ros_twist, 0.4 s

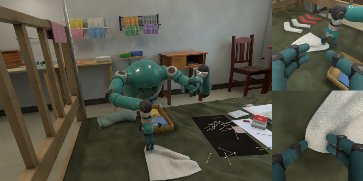R 753 -174 20, 8 -1 -100, 100 -4 8, 34, tips 0 -27 146, 12 24 147, -12 24 147. L 673 102 272, 48 -77 -42, -85 -53 1, 30, tips 0 24 145, 12 -23 146, -12 -23 146. Base. Camera 1448 -365 597, -93 19 -32, 22 97 -6

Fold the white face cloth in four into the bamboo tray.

right_twist: {linear: {x: 0.013, y: 0.001, z: 0.001}, angular: {x: 0.00, y: 0.00, z: 0.00}}
right_gripper: {position: 0.019}
right_thumb: {thumb_x: 0.000, thumb_y: 0.015, thumb_z: -0.001}
right_index: {index_x: 0.000, index_y: -0.016, index_z: -0.001}
right_middle: {middle_x: 0.000, middle_y: -0.016, middle_z: 0.000}
left_twist: {linear: {x: 0.000, y: 0.000, z: 0.000}, angular: {x: 0.00, y: 0.00, z: 0.00}}
left_gripper: {position: 0.030}
left_thumb: {thumb_x: 0.000, thumb_y: 0.000, thumb_z: 0.000}
left_index: {index_x: 0.000, index_y: 0.000, index_z: 0.000}
left_middle: {middle_x: 0.000, middle_y: 0.000, middle_z: 0.000}
cmd_vel: {linear: {x: 0.000, y: 0.000}, angular: {z: 0.000}}
